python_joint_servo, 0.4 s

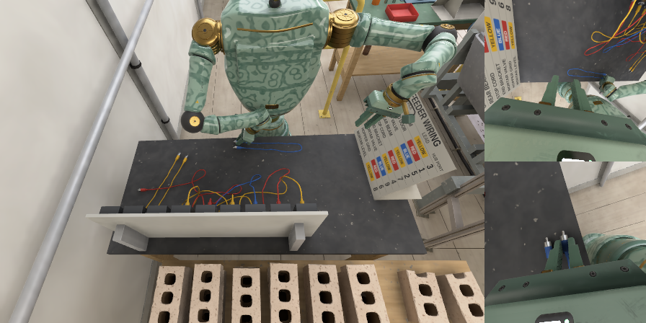R joints 62 19 -115 116 108 -134 -105, 214 -162 15, -5 -53 -84, -100 9 0, 13. L joints 89 77 -73 121 142 -105 75, 373 293 313, -1 -34 -94, -5 -94 34, 26. Torso joints 377. Base. Camera 893 -74 969, -51 -6 -86, 0 100 -7
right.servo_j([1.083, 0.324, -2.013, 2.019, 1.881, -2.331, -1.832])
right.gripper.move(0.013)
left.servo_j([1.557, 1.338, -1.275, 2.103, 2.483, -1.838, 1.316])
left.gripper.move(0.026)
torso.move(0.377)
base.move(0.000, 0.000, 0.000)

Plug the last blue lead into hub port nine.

right.servo_j([1.136, 0.341, -1.997, 2.087, 1.957, -2.350, -1.772])
right.gripper.move(0.000)
left.servo_j([1.558, 1.338, -1.274, 2.104, 2.486, -1.840, 1.318])
